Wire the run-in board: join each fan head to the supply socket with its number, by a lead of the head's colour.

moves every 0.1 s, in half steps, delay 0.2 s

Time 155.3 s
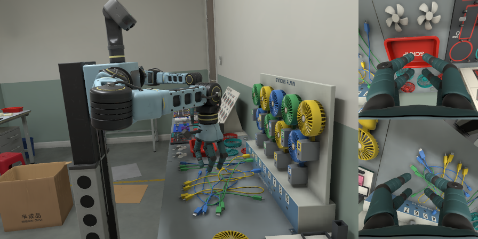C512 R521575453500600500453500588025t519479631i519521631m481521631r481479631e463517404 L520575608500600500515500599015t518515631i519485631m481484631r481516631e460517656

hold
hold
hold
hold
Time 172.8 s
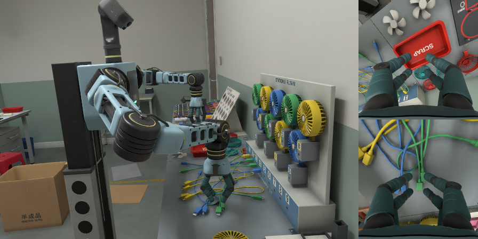C512 R527604457500600500597500477021t519481631i519519631m481518631r481481631e475534402 L522574598500600500548500588026t518521631i519479631m481479631r481521631e460516644

hold
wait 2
R498500498 L498500496
hold
hold
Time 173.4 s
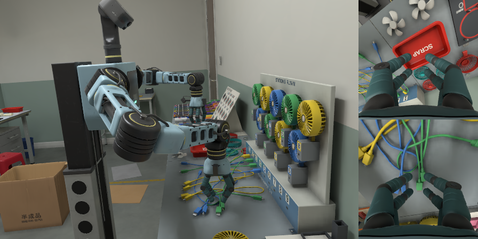C512 R527604457500600500597500477021t519481631i519519631m481518631r481481631e475534402 L522574599500600500548500588026t518521631i519479631m481479631r481521631e460516644

hold
hold
R500504496512508496500t500501500i500499500r500501500
R502508492524516494500
R500516490534516490500
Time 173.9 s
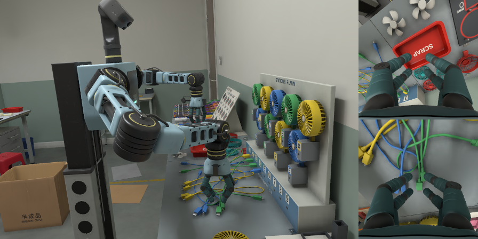C512 R527604456500600500597500477021t519481631i519519631m481518631r481481631e475534402 L522574598500600500548500588026t518521631i519479631m481479631r481521631e460516644

R498520490536510490500 L498498498
R498522492528506490500
R498520496516502494500
R490514502
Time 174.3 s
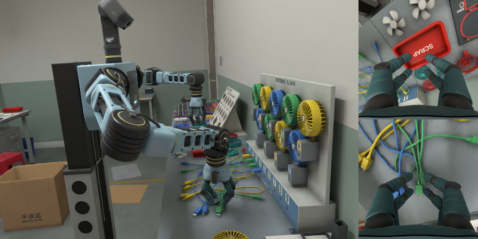C512 R527606456505599516595500470019t519482631i519518631m481518631r481482631e470532399 L522574598500600500548500588026t518521631i519479631m481479631r481521631e460516644

R480510506
R470504508
R468504510 L498498500
R476508514492500502500m500499500
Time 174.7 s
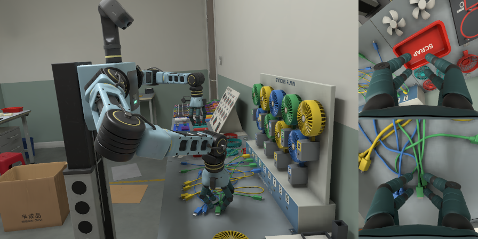C512 R526609456507598520595500469019t519482631i519518631m481519631r481482631e467532397 L522574598500600500548500588026t518521631i519479631m481479631r481521631e461516644

R488514516484500506500t500505500i500495500m500501500r500504500
R498516512482500506500
R500514508t500505500r500504500
R500508502t500505500i500496500r500504500
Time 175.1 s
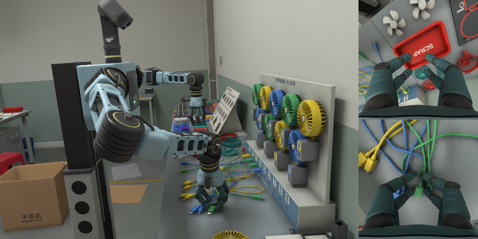C512 R523610458505599516595500469014t519485631i519515631m481519631r481484631e467532397 L522574598500600500548500588026t518521631i519479631m481479631r481521631e461516644

Rt500505500i500496500
R500504500t500505500r500504500
Rt500505500i500496500
Rt500505500i500495500r500499500
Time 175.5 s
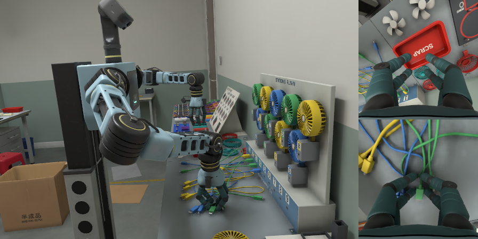C512 R523611458504599512595500469004t519491631i519511631m481520631r481487631e469534399 L522574598500600500548500588026t518521631i519479631m481479631r481521631e461516644

Rt500505500
Rt500505500i500495500
R500502498t500505500i500494500
Rt500505499i500493499
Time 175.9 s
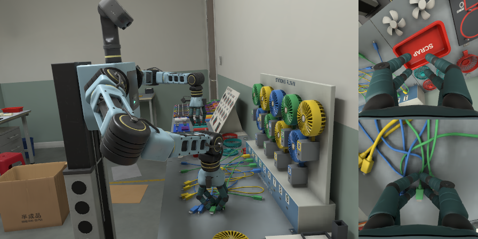C512 R523611458504599512595500469000t519495632i519509632m481519631r481487630e470535399 L522574598500600500548500588026t518521631i519479631m481479631r481521631e461516644

Ri500492499r500499501
Ri500495498
Rt500513493i500483491m500487496r500513495
Rt500525484i500466476m500469484r500530482
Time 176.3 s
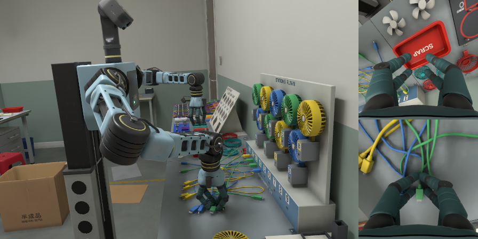C512 R523611458504599512595500469000t519496633i519508633m481519631r481487631e469535399 L522574598500600500548500588026t518521631i519479631m481479631r481521631e461516644

R498502498t500534473i500454458m500456469r500542466
R496500494t500535472i500453455m500456466r500543463
R494498486
R492498478t500533473r500542464
